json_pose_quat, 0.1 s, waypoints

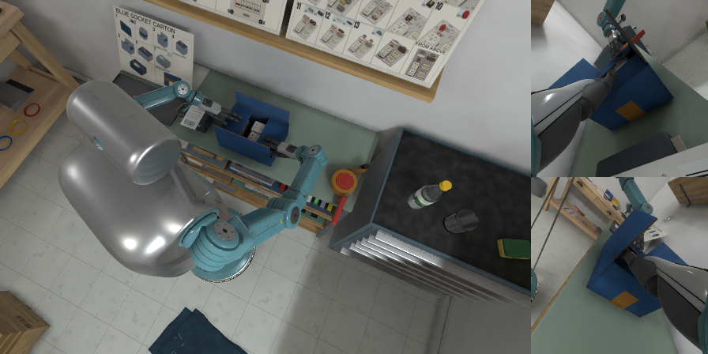R 465 -63 914, -3 22 -98, -13 97 22, 30, tips 56 104 74, 28 143 97, 4 155 100. L 398 261 914, 13 -19 -97, -51 83 -23, 30, tips 55 -104 74, 26 -144 97, 4 -154 101. Base. Camera 63 -387 2072, 23 25 -94, 71 -70 -1
{"right": {"position": [0.465, -0.063, 0.914], "rotation": [0.009, 0.068, -0.991, -0.111], "gripper": 0.030, "thumb": [0.056, 0.104, 0.074], "index": [0.028, 0.143, 0.097], "middle": [0.004, 0.155, 0.100]}, "left": {"position": [0.398, 0.261, 0.914], "rotation": [0.035, -0.272, 0.955, -0.111], "gripper": 0.030, "thumb": [0.055, -0.104, 0.074], "index": [0.026, -0.144, 0.097], "middle": [0.004, -0.154, 0.101]}, "base": [0.000, 0.000, 0.000]}

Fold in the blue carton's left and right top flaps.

{"right": {"position": [0.465, -0.064, 0.912], "rotation": [0.008, 0.070, -0.992, -0.101], "gripper": 0.027, "thumb": [0.056, 0.104, 0.075], "index": [0.029, 0.141, 0.099], "middle": [0.003, 0.152, 0.104]}, "left": {"position": [0.422, 0.241, 0.906], "rotation": [0.033, -0.270, 0.955, -0.121], "gripper": 0.028, "thumb": [0.056, -0.104, 0.075], "index": [0.027, -0.143, 0.097], "middle": [0.001, -0.150, 0.106]}}
